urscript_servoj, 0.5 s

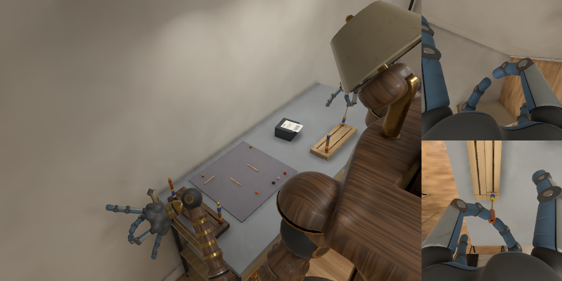R joints 95 83 -87 77 83 -91 27, 461 -864 1039, 0 0 -100, 69 -72 0, 11, tips 0 -15 162, 116 0 177, 0 16 163, -115 0 177. L joints 68 22 -74 123 -43 -97 127, 646 508 1066, 43 83 -36, 79 -54 -28, 12, tips 0 16 163, 144 0 159, 0 -16 163, -143 0 160. Torso joints 392. Base. Camera -98 653 2023, 60 -49 -63, -69 -72 -10
servoj([1.6638, 1.4570, -1.5207, 1.3354, 1.4465, -1.5878, 0.4720]) # right
rq_move(241) # right
set_thumb([0.000, -0.015, 0.162]) # right
set_index([0.116, 0.000, 0.177]) # right
set_middle([0.000, 0.016, 0.163]) # right
set_ring([-0.115, 0.000, 0.177]) # right
servoj([1.1887, 0.3792, -1.2989, 2.1420, -0.7498, -1.6999, 2.2145]) # left
rq_move(239) # left
set_thumb([0.000, 0.016, 0.163]) # left
set_index([0.144, 0.000, 0.159]) # left
set_middle([0.000, -0.016, 0.163]) # left
set_ring([-0.143, 0.000, 0.160]) # left
set_torso([0.392])
set_base([0.000, 0.000, 0.0000])

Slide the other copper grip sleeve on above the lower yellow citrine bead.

servoj([1.6638, 1.4461, -1.5249, 1.3356, 1.4359, -1.5800, 0.4726]) # right
rq_move(255) # right
set_thumb([0.000, -0.010, 0.159]) # right
set_index([0.115, 0.000, 0.177]) # right
set_middle([-0.001, 0.009, 0.158]) # right
set_ring([-0.116, 0.000, 0.178]) # right
servoj([1.1900, 0.3784, -1.2994, 2.1425, -0.7500, -1.6991, 2.2141]) # left
set_index([0.146, 0.000, 0.157]) # left
set_middle([0.000, -0.015, 0.162]) # left
set_ring([-0.147, 0.000, 0.156]) # left
set_base([0.000, 0.000, 0.0004])
